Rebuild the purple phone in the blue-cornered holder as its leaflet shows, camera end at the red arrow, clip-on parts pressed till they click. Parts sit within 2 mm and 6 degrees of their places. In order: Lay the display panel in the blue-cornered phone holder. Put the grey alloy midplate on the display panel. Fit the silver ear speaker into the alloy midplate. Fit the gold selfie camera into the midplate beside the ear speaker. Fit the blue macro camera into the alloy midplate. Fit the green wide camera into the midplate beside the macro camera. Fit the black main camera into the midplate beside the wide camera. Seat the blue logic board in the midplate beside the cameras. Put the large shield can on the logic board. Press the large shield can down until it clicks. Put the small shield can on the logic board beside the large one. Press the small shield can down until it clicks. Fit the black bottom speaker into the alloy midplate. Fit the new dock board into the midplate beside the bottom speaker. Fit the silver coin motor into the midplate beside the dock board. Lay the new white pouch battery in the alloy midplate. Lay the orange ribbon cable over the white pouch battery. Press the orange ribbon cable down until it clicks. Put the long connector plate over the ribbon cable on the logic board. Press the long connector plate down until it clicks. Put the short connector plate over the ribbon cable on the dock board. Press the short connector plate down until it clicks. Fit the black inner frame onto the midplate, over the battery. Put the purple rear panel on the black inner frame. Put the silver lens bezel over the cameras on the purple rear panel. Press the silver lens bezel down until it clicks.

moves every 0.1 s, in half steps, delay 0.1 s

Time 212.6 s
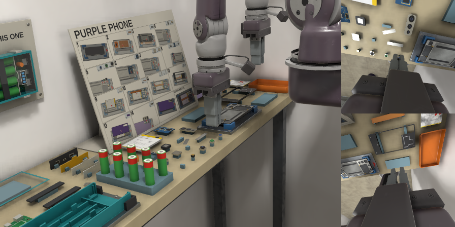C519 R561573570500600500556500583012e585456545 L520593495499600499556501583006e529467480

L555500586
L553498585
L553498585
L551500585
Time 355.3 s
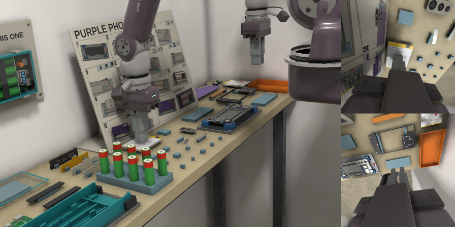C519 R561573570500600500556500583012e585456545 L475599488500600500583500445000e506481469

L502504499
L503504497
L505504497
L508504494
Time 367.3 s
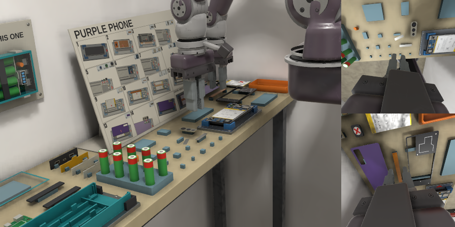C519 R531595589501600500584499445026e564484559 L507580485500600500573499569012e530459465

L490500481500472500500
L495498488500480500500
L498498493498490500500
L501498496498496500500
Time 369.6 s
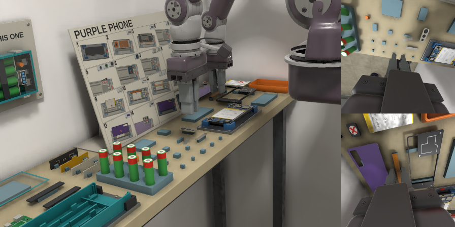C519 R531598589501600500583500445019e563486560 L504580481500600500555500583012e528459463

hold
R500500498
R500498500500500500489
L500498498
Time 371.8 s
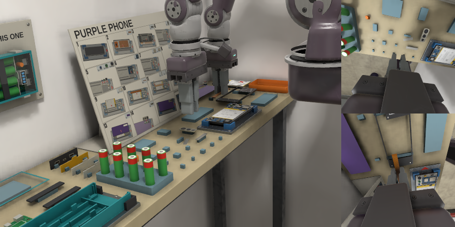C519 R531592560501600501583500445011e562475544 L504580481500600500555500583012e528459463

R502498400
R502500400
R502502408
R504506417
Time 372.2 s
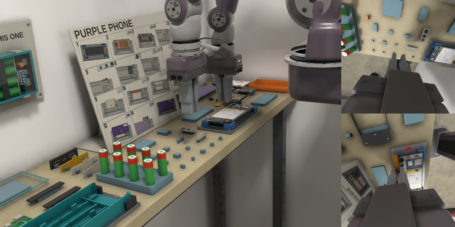C519 R531592538501600501583500445011e559472531 L504580481500600500555500583012e528459463

R501506436
R501506455
R502506474
R501502486
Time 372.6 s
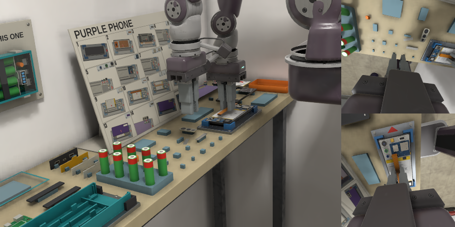C519 R531594526501600500583499445011e558472522 L504580481500600500555500583012e528459463

hold
hold
hold
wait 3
R502502500
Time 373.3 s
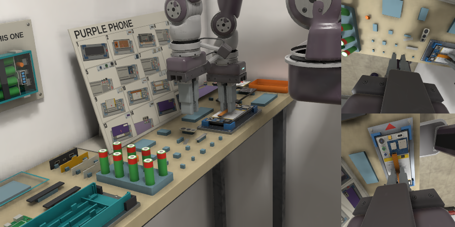C519 R531594524501600500583499445011e557472521 L504580481500600500555500583012e528459463

R502506500
R502506500
R502504500
hold
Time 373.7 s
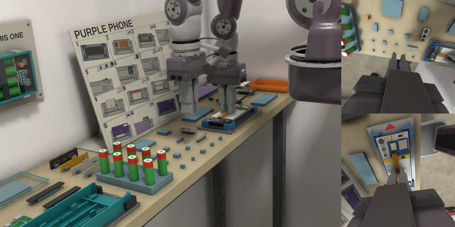C519 R531595525501600500583499445011e557473521 L504580481500600500555500583012e528459463

R502500499500500502510
R502498499500500502504
R502498500
hold
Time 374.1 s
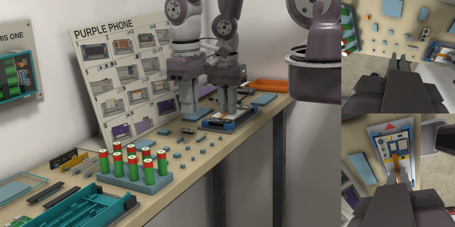C519 R531596525500600500583500445015e557474521 L504580481500600500555500583012e528459463

hold
R502494500
R500490500
R495492503
R490496508
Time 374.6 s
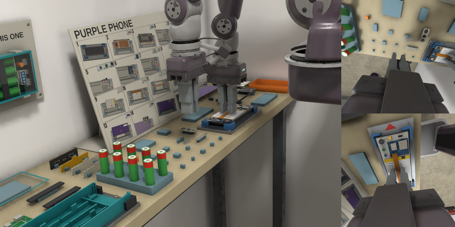C519 R531595525500600500583500445015e557473521 L504580481500600500555500583012e528459463

R490500508
R493502504
R498504501
R502508500
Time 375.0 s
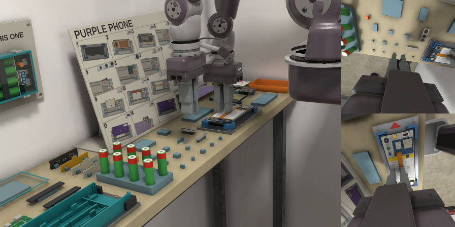C519 R529595526500600499583499445015e556474522 L504580481500600500555500583012e528459463

R502508499
R502510499
R502512499
R502514499
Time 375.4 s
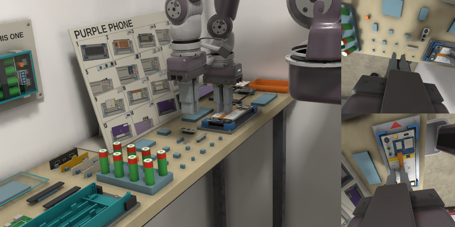C519 R529595526500600500583500445015e556474522 L504580481500600500555500583012e528459463

hold
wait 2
R504504499 L502498500500508500511
R504494499 L501498502500518500500
R502486499 L505498505502526500500
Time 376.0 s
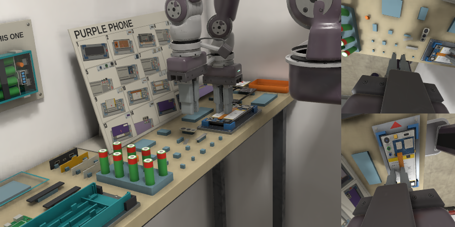C519 R529596526500600499583499445015e556475522 L504580481500600500558500582021e528459463

R502474499 L509498506501534502500
R504452499502496500500 L508498508500538502500
R503430503500492500497 L508498510500538500500
R509422513500480500500 L507498512500538500500
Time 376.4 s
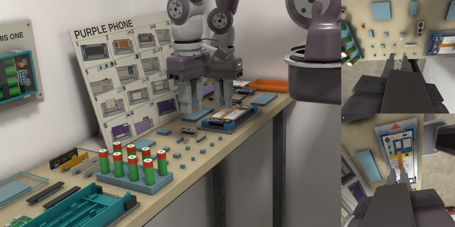C519 R529590526500600500584500446015e559470521 L505580482500600500576500565023e529459464

R516428520500470498500 L507498512500538500500
R522446528500466498500 L507498512500538500500
R528466536499464498500 L508498510500536500500
R529482540500462500500 L508498510500536500500
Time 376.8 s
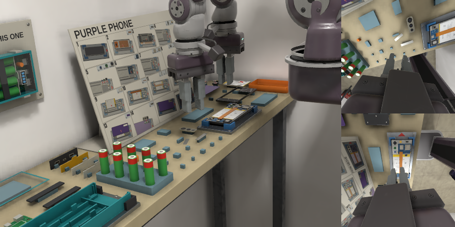C519 R532575530500600500593500463012e569459523 L506580485500600500591500541023e529459465

R531494541500462500500 L507500512500538500500
R531498541500464498500 L507500512500538500500
R529498540500464498500e507498512 L508498510500538500500e499498512
R532500539500464500500 L508498510502536500500
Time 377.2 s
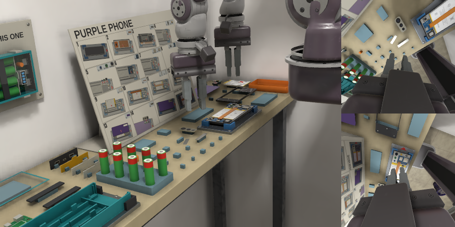C519 R538573539500600500600500491012e573457527 L508580488500600500599500512023e530459467

R532500539500464500500 L507500512502536500500
R532498539500464498500 L508508510500538502500
R532498539502464499500 L508516510500538502500
R530498538502464500500 L508530510500536500500
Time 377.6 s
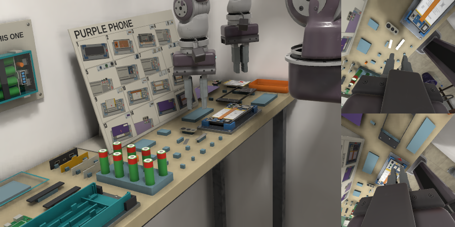C519 R545573548500600499598500519012e577456532 L509581490500600500599500483023e530460469

R529498540500464500500 L506542510500536500500
R529500540500464500500 L504546509502536500500
R530500538500464500500 L505544505502534500500
R530498538502464499500 L503534503502524500500
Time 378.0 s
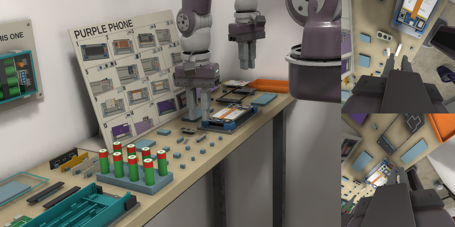C519 R551573557500600500589501546012e580456537 L510590493500600500590499456023e527466475

R530498538502464499500 L502524500500514500500
R529498534500466500500 L502514499500506502500
R525498531500466500500
R520498526502466499500 L500500498
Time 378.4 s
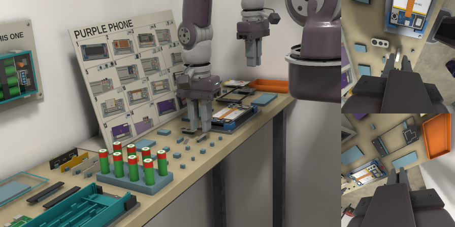C519 R557573566500600499573501568012e584456542 L511596493500600500583500445023e525471478

R514498518502470499500
R508498508500480500500
R503500503500490500500
hold
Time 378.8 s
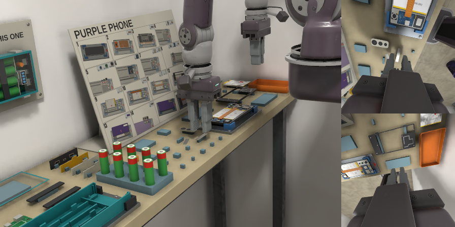C519 R561573570500600500556500583012e586456544 L511596493500600500583500445023e525471478

hold
hold
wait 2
R501496496
hold
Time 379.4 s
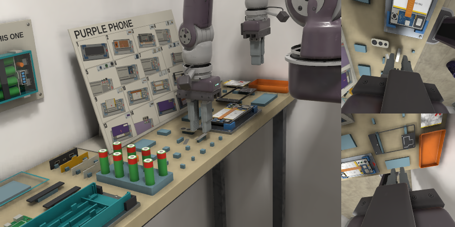C519 R561573570500600500555500583012e585456545 L511596493500600500584500445023e525471478

hold
hold
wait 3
Re506508493 L502506499500502500493e501510496
L502514499
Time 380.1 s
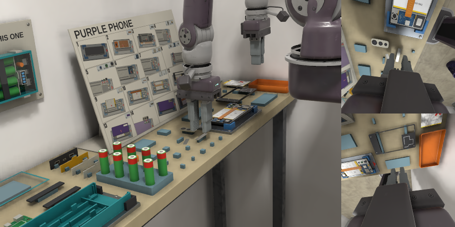C519 R560573570500600500555500583012e586456544 L510597493500600500583500445023e525471478

L500516498
L500516498
L500512498
L500506498
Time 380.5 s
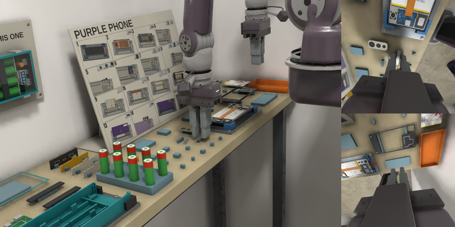C519 R561573570500600500555500583012e587457543 L511601493500600500583500444016e524475479

hold
hold
L500498498500500500492
hold
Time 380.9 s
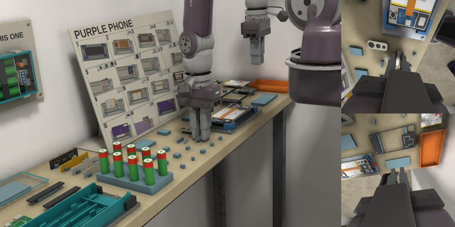C519 R561573570500600500555500583012e587457543 L511601493500600500583500444016e524476479

L502498499500500500497
L502498499
hold
hold
L500492498
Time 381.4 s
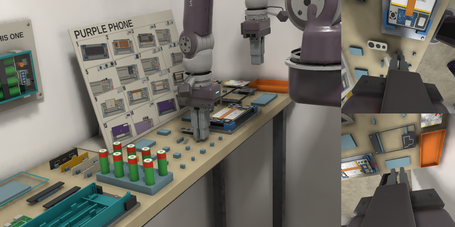C519 R561573570500600500555500583012e586457543 L511601493500600500583500444008e524476479

L500482498
L502470499500498500500
L504462501502494500500
L508472508500482500500
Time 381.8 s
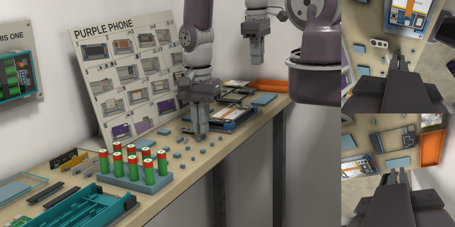C519 R560573570500600500555500583012e586457543 L511596493500600500584500445008e526473478

L513486516500470498500
L518492525500464498500
L523496531500464500500
L527498533500464500500
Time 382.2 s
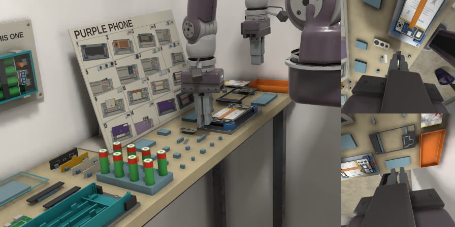C519 R560573570500600500555500583012e586457543 L514593498500600500594500466008e529470478

L529500534500464500500
L531500534500464498500
L529498534502462499500
L527498533502462500500
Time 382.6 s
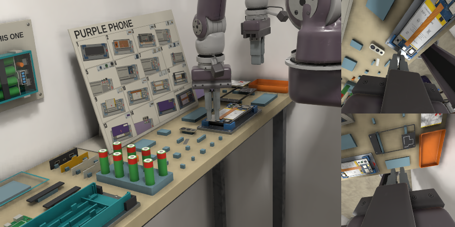C519 R561573570500600500555500583012e586457543 L520593506500600500600500493008e534470483

L528498536500464500500
L528498536500464498500
L529498534502464499500
L529498534502464499500
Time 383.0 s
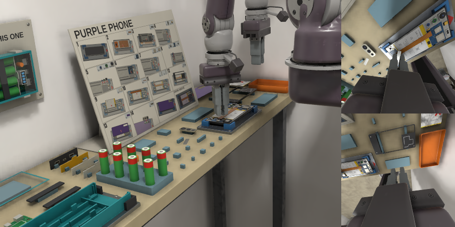C519 R561573570500600500555500583012e586457543 L526593514500600500598500522008e539471487

L529498534500464498500
L526498535500464500500
L527500533500464500500
L529500534502464499500
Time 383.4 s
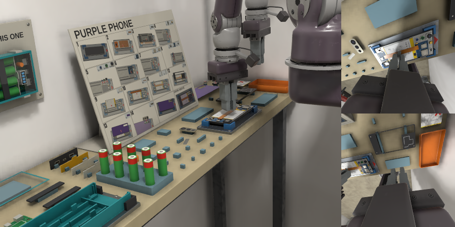C519 R561573570500600500555500583012e586457543 L532593522499600499588501548008e543473491

L529498534502464499500
L526500529500462500500
L522504528502464500500
L517506521502468499500
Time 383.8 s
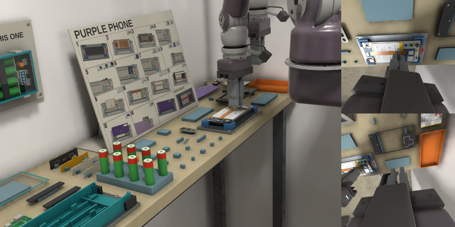C519 R561573570500600500555500583012e586457543 L537594529499600499573501568008e547475495

L513506516500470498500
L508504508500480500500
L504500501502490500500
hold
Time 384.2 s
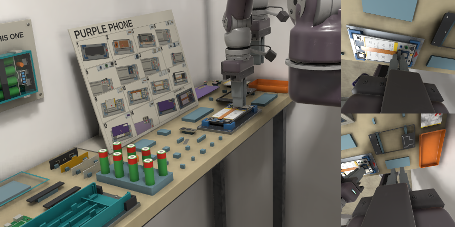C519 R561573570500600500555500583012e586457543 L540595533500600500556501583008e549478497

hold
hold
hold
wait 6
L499502498
